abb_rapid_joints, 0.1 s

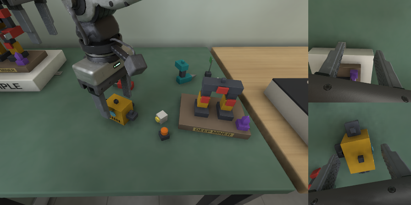R joints 129 -14 -114 79 -44 70 8, 354 134 53, 0 0 -100, -93 36 0, 69. L joints 132 51 -118 79 -67 101 -69, 470 349 158, 0 1 -100, -100 5 0, 50. Torso joints 221. Base. Head 8 45. Camera 121 11 297, 70 10 -70, 14 -99 0
T_ROB_R: MoveAbsJ [128.5,-14.2,-114.0,79.4,-43.8,70.1,7.9], vmax, fine, tool0;
T_ROB_R: g_MoveTo 68.9;
T_ROB_L: MoveAbsJ [132.3,51.1,-118.1,78.6,-66.7,101.3,-69.5], vmax, fine, tool0;
T_ROB_L: g_MoveTo 49.9;
Set_torso [221.4];
Set_base [0.0,0.0,0.0];
Set_head [8.1,44.7];

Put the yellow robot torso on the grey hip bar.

T_ROB_R: MoveAbsJ [128.0,-14.5,-114.6,80.0,-44.3,68.9,8.6], vmax, fine, tool0;
